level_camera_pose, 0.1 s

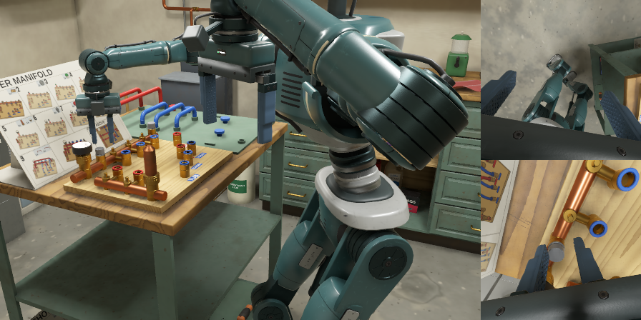R -378 434 1198, 0 100 -1, 98 0 20, 33. L -8 214 647, 0 100 0, -67 0 74, 110. Base. Camera 1399, 0 39 92, 100 0 0
R406609550500600499598500520033 L498553412500600500433500574110 B500500500

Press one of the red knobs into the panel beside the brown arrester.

R411607561500600499597500524033
